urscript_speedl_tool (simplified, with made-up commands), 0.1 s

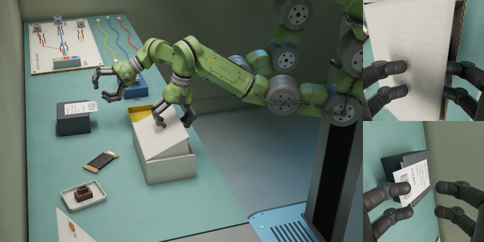R -295 756 1447, -83 52 -21, -53 -85 0, 29, tips 18 -22 131, 18 22 131, -18 22 131, -18 -22 130. L -38 776 1250, -22 97 -6, 94 23 26, 39, tips 19 28 131, 18 -28 129, -18 -28 130, -18 27 131. Base. Camera 891, 0 52 86, 100 0 0

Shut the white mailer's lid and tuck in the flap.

right: speedl(in_tool([-0.016, -0.056, 0.080, 0.04, -0.05, -0.30]), a=5)
right: rq_move(198)
right: set_thumb([0.000, 0.000, 0.000])
right: set_index([0.000, 0.000, 0.000])
right: set_middle([0.000, 0.000, 0.000])
right: set_ring([0.000, 0.000, 0.000])
left: speedl(in_tool([0.000, 0.023, 0.015, -0.47, 0.01, 0.00]), a=5)
left: rq_move(206)
left: set_thumb([0.000, 0.000, 0.000])
left: set_index([0.000, 0.000, 0.000])
left: set_middle([0.000, 0.000, 0.000])
left: set_ring([0.000, 0.000, 0.000])
set_base([0.000, 0.000, 0.00])
